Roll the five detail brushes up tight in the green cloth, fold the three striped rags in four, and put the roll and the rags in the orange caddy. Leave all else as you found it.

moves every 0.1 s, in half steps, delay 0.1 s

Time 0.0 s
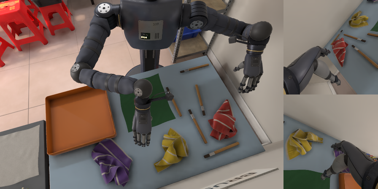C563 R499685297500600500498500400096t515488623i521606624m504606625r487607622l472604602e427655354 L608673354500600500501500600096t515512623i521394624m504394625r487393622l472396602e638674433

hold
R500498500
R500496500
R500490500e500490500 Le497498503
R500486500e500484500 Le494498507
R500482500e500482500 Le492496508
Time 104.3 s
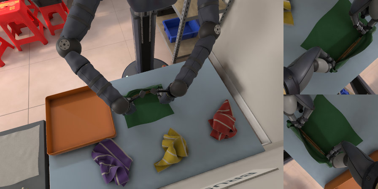C563 R474705345475555579541580457000t515549620i523553624m505552624r490543556l478542551e421628366 L516705358476556579505419559000t516456624i523450626m506457623r490457556l478458551e572643401

hold
Lt502477489i497514494m498507495r500500501
Lt501490495i500502499m500498499r500502504l500501501
Lt499508500i500492500m500485502r500504505l501502505e503494495
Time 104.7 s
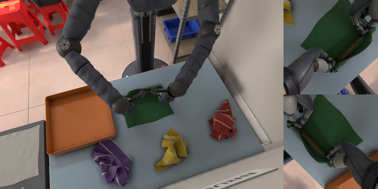C563 R474705345475555579541580457000t515549620i523553624m505552624r490543556l478542551e421628366 L516705358476556579505419559000t516455624i524450625m506457623r490457556l478458551e572643401

Lt498516501i498485500m500479503r500502508l501502508
L502500499t498517502i499488500m500481503
Lt499511501
Lm500497500r500500502
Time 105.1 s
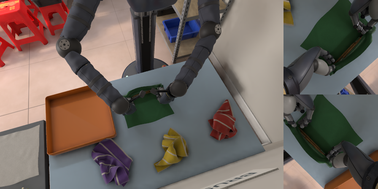C563 R474705345475555579541580457000t515549620i523553624m505552624r490543556l478542551e421628366 L516706358476556579505419559014t515467624i524439625m507438626r490460564l479461558e572642400

hold
hold
hold
hold
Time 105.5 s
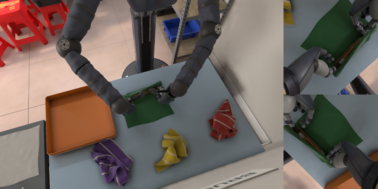C563 R474705345475555579541580457000t515549620i523553624m505552624r490543556l478542551e421628366 L516706357476556579505419559020t515471624i524436626m507435626r490460566l479461559e572642400

L500500498
Le501492494
L500500498
L501502496e502490492
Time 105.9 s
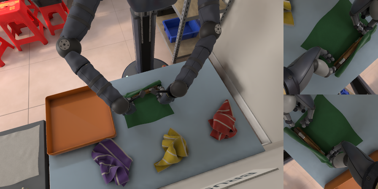C563 R474705345475555579541580457000t515549620i523553624m505552624r490543556l478542551e421628366 L516706357476556579505419559020t515471624i524436626m507435626r490460566l479461559e572641400

L501502496e500490492
L501500496t500505501i500495500m500496500e501490494
L501500496498500500500e505490495
L504498493494500499500t500504500e509492496
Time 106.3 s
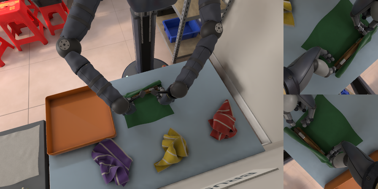C563 R474705345475555579541580457000t515549620i523553624m505552624r490543556l478542551e421628366 L517706356476556579505419559022t515471624i524435626m507434626r490460566l479461559e572639398

L506496491490500498500e515494499
L507494489486500497500
L507494487484500496500
L509490486483500494500t500506500i500494500m500493500
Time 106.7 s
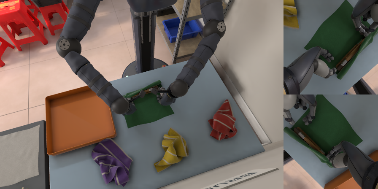C563 R474705345475555579541580457000t515549620i523553624m505552624r490543556l478542551e421628366 L518705354477562575504423564029t515475624i524431626m507431626r490460566l479461559e575638398

L516486485479498493500t500508500i499492500m500492500
L518480486473500492500
L522476487469500491500
L524474487467500490500
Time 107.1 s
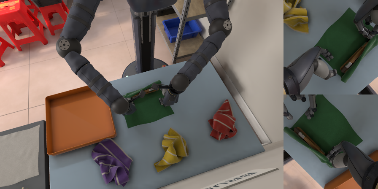C563 R474705345475555579541580457000t515549620i523553624m505552624r490543556l478542551e421628366 L521703350480574564500435576043t515482624i523424626m507424626r490460566l479461559e582637399

L524476485467500490500
L519480488473500492500
L514486493483500494500
L507490496490500498500
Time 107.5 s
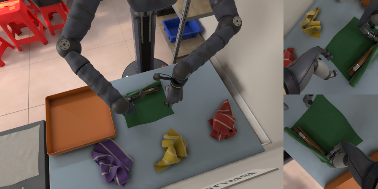C563 R474705345475555579541580457000t515549620i523553624m505552624r490543556l478542551e421628366 L526698347486588545496454589045t515483624i523423626m507423626r490460566l479461559e592634401

L503496497494500499500
hold
L500500500
hold
